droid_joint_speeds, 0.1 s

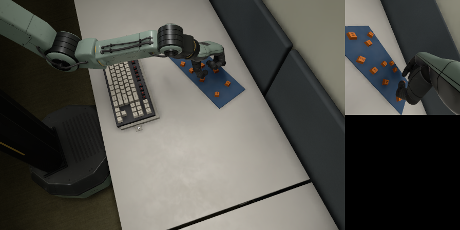R joints 32 31 77 18 -70 -57, 703 -326 862, 11 -32 -94, 95 30 1, 6, tips 22 38 129, 24 75 131, 8 52 89, -13 48 79. Torso joints 632. Camera 370 -762 1620, 16 41 -90, 89 -46 -5

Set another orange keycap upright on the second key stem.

[0.13, 0.43, -0.93, 0.30, 0.49, -0.73, 0.94, 0.000, 0.000, 0.000, 0.000, 0.000, 0.000, 0.000, 0.000, 0.000, 0.000, 0.000, 0.000, 0.000]
